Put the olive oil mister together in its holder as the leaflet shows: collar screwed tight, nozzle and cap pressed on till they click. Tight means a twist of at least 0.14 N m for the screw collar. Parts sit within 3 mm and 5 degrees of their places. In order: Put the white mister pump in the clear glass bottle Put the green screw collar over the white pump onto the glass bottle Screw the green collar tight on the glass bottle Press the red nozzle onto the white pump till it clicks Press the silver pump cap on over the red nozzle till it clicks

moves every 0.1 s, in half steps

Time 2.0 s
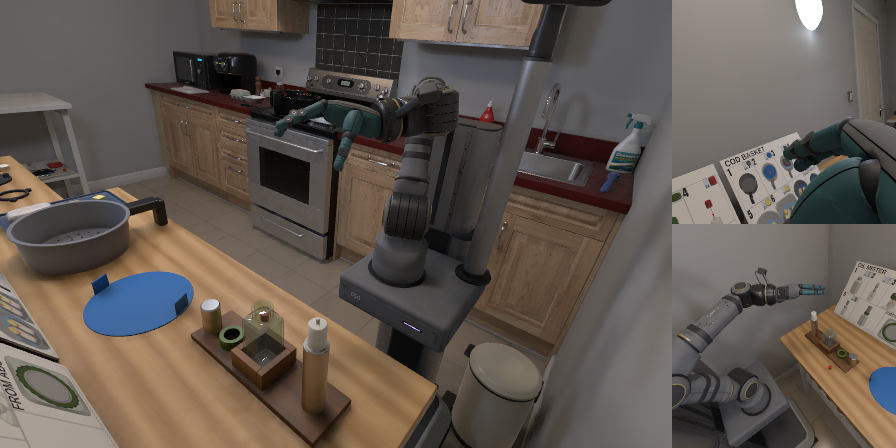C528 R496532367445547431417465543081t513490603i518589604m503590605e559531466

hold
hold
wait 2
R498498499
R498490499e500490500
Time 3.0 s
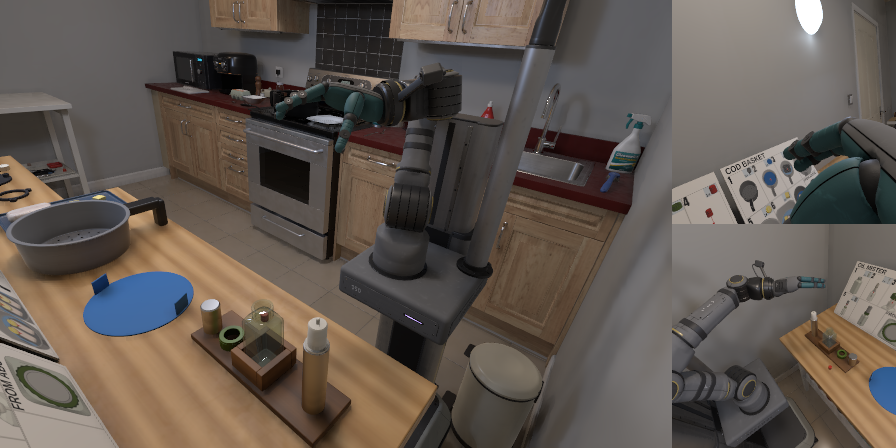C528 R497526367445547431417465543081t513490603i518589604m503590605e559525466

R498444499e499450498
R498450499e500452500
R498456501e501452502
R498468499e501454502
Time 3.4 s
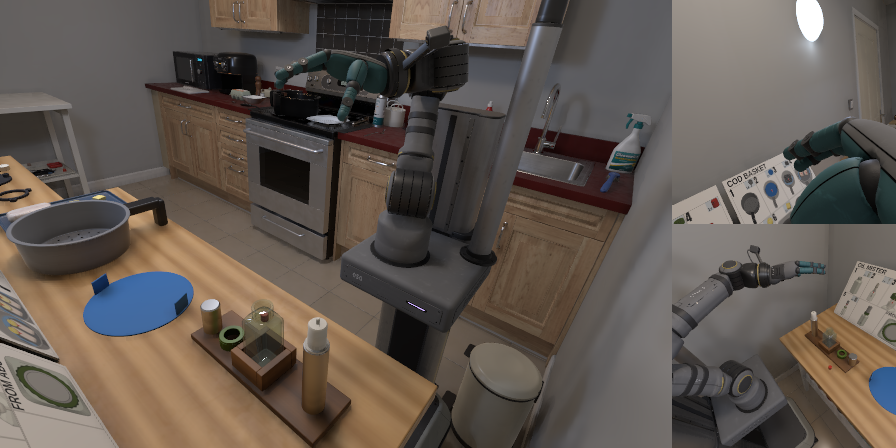C528 R497516367445547431417465543081t513490603i518589604m503590605e559516466

hold
R498496499
hold
hold
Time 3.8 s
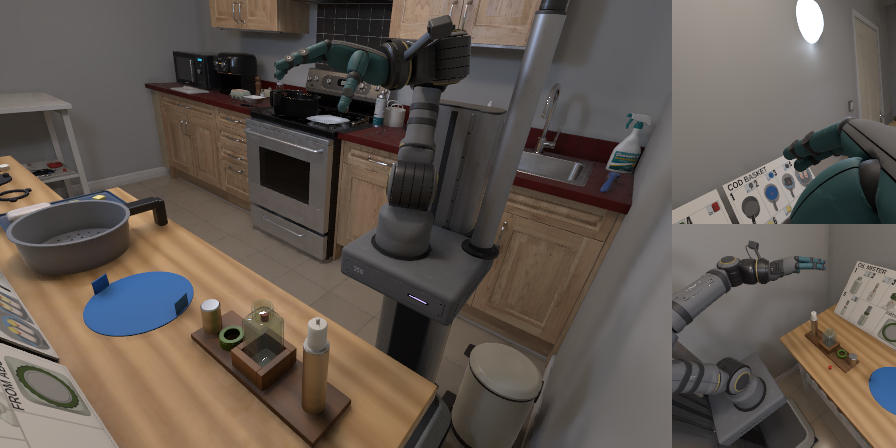C528 R497513367445547431417465543081t513490603i518589604m503590605e559512466

hold
hold
R499522496503494495500t500504501i500496501m500496500
R500548494507490489500t500510501i500490501m500490500
R503578489512484484500t500511501i500488501m500488500
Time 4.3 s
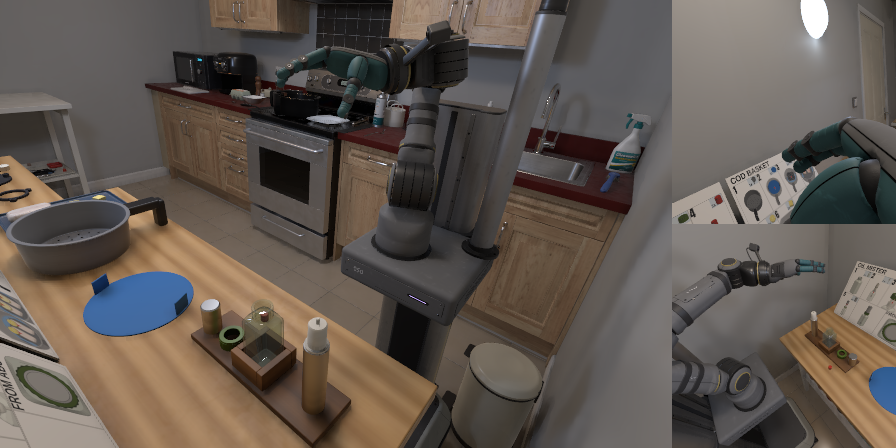C528 R497517367448550431415466540079t513493604i518585605m503586605e559513467

R504594486515480481500t500513500i500488500m500488500
R506606484516476476500t500511500i500489500m500488500
R504608484516474476500t500502500i500501500m500499500e482504510
R506610484516474476500t500510500i500494500m500496500e478502504
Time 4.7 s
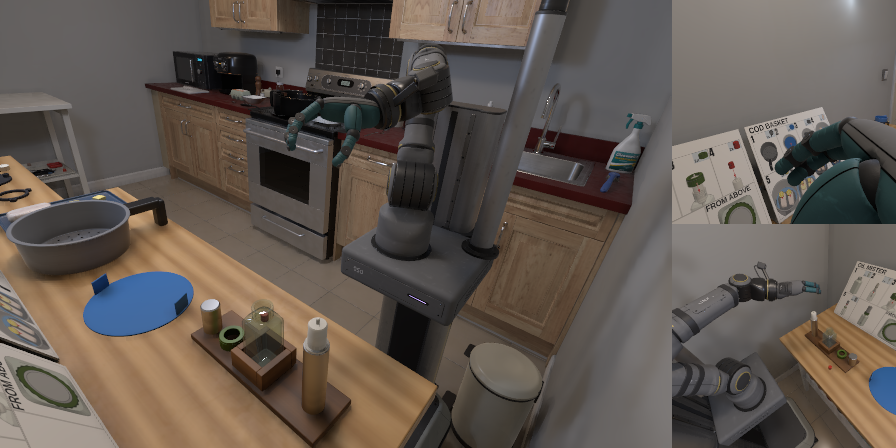C528 R499536364465562430406475525053t513506605i518572606m503572605e557513469

R506610484516476476500t500503500i500498500m500498500
R506610484516476476500t500504500i500497500m500495500
R506610484516476476500t500501500m500499500
R504606484516476476500t501514498i500492499m500496499
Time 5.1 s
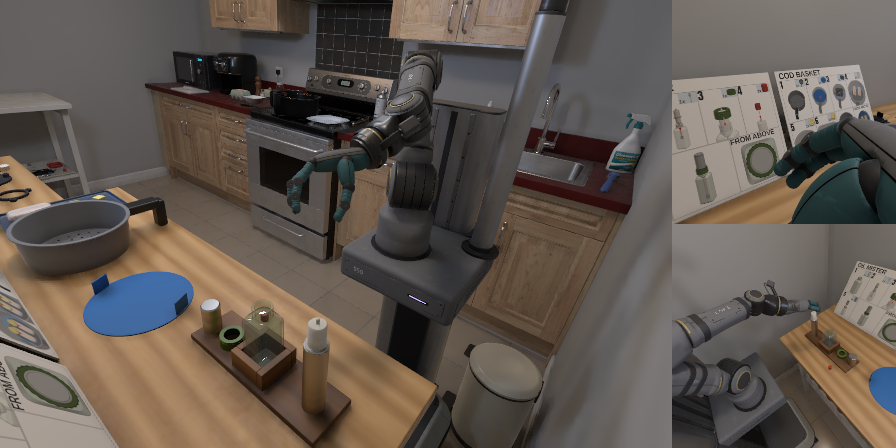C528 R501556361485572433401487508048t513510605i518570606m503570605e554512467

R504600486515478479500t500501500i500498500m500498500
R503582489511482482500t500506499i500496499m500496499
R503560491509486487500t499494500i500502500m500499500e484488474
R500532494506492492500
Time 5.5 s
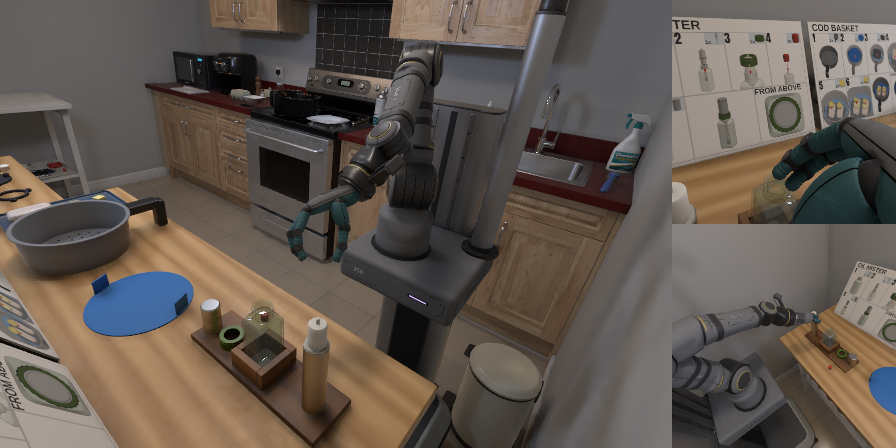C528 R502572359502578438400499495038t513516604i518566605m504567605e551509461

R499514496
hold
hold
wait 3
R496498499
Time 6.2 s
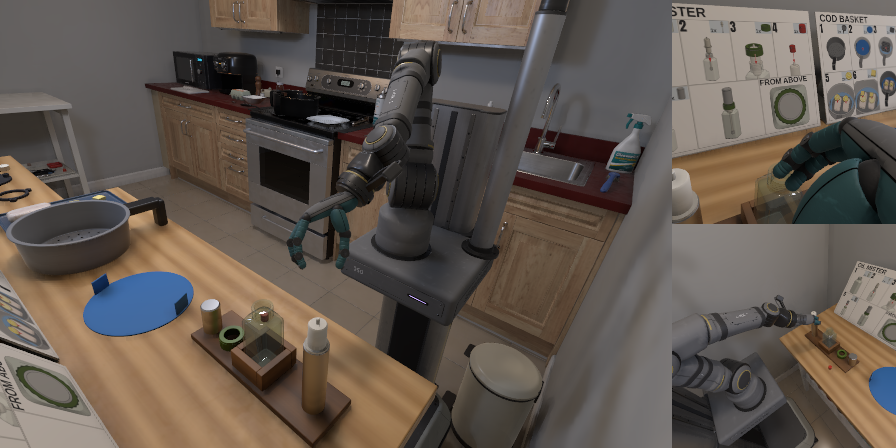C528 R502574359504579439400500494043t512511604i518567605m504567605e550509460

hold
hold
hold
R499506475
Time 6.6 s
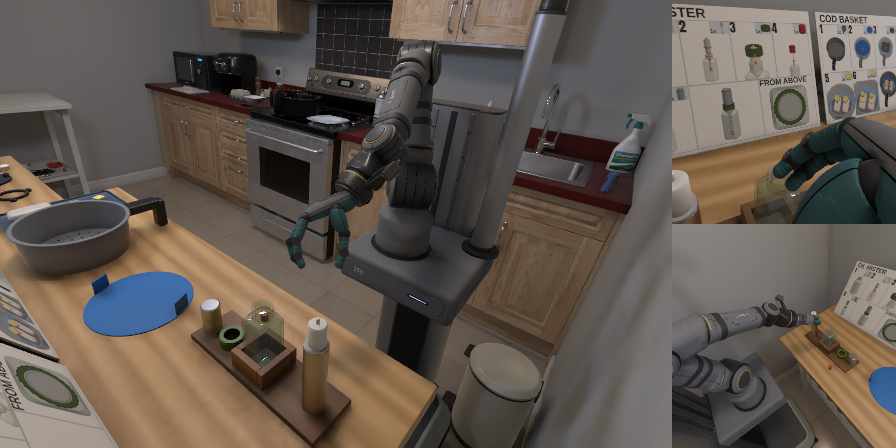C528 R502574359504579439400500494043t512511604i518567605m504567605e550509459

R500512450
R499518421
R500522408
R501530412
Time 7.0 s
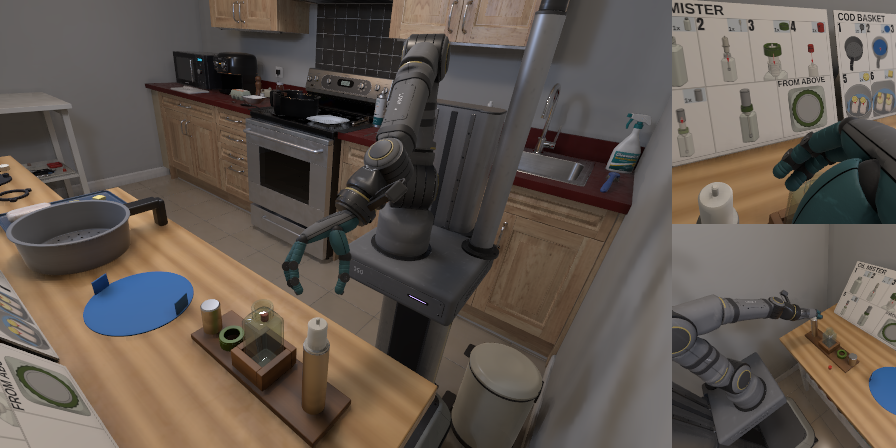C528 R502577345504579439400500494043t512511604i518567605m504567605e550505445

R501536427
R501536448
R500532465
R499520482
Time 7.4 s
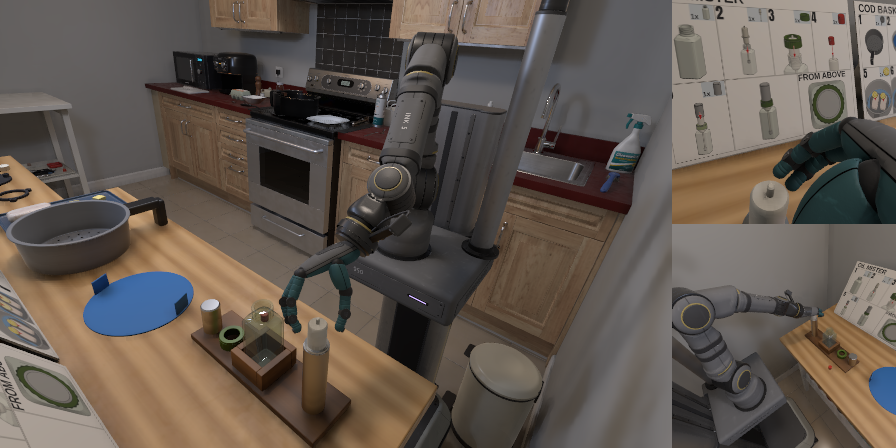C528 R503584335504579439400500494043t512511604i518567605m504567605e549505430

hold
hold
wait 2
Rt500503500i500497500m500498500
Rt500509500i500492500m500492500
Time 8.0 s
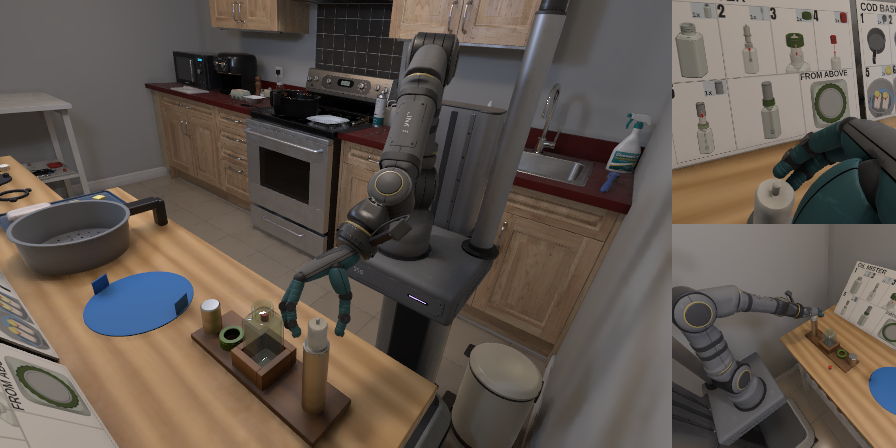C528 R503584335504579439400500494043t512512604i518567605m504567605e549505428

Rt500512500i500488500m500489500
Rt500511500i500489500m500489500
Rt501504500i500498500m500499500
Rt500497500i500498500m500499500
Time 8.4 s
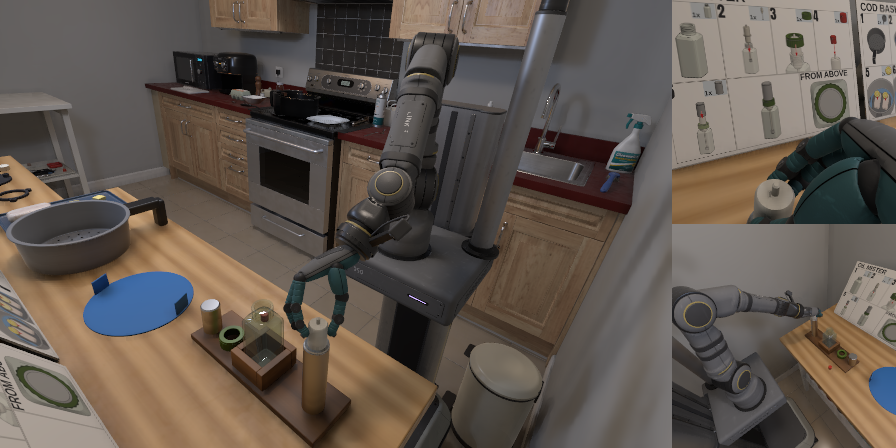C528 R503584335504579439400500494023t512522604i518556606m504557605e549505428

Rt501504499i500496499m500499500
Rt501512497i500490498m500495499
R498496501t502518495i499488496m500494498
R498478501
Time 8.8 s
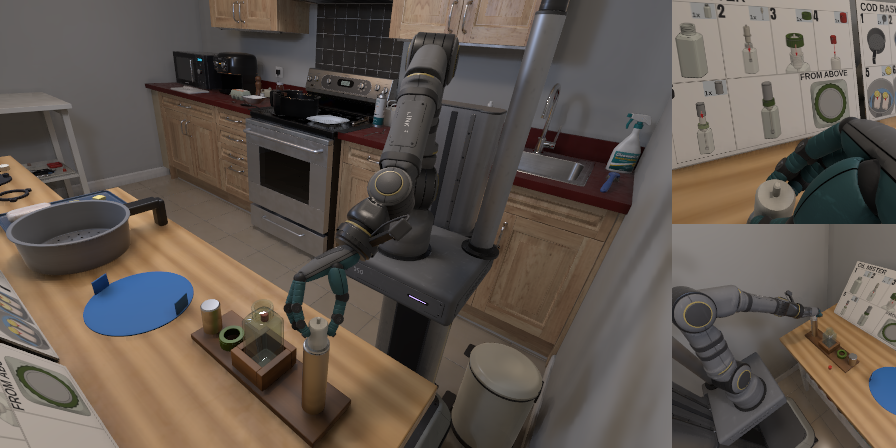C528 R503584335504579439400500494020t513523604i518555605m503556605e549505428

R498456501t501517495i499488496m500493498
R498430501t501511497i500492498m500496499
R498410501502500501500
R498394501504500501500
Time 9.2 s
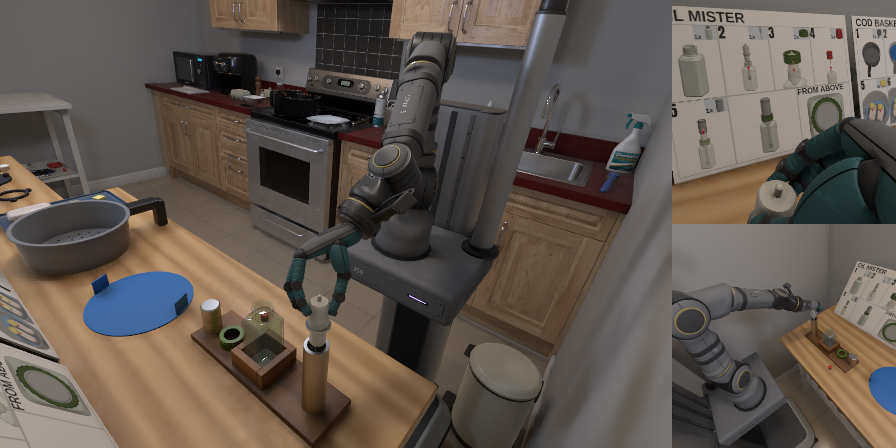C528 R502573335503579439400500494020t513523604i518554605m503556605e549505435

R500388500506500500500
R499396498506498498500
R496412501506500498500
R484438509504504499500
